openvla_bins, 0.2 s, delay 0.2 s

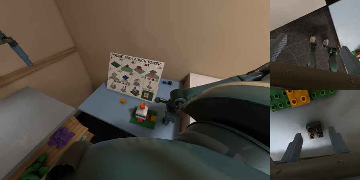R 194 180 557, 0 70 71, 34 -67 66, 53. L -445 -79 312, -1 70 71, 87 -35 35, 110. Base. Head -30 46. Camera 1364, 0 -70 -72

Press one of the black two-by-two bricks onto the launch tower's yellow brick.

128 129 130 128 128 128 102 128 128 128 128 128 128 255 128 128 128 128 128
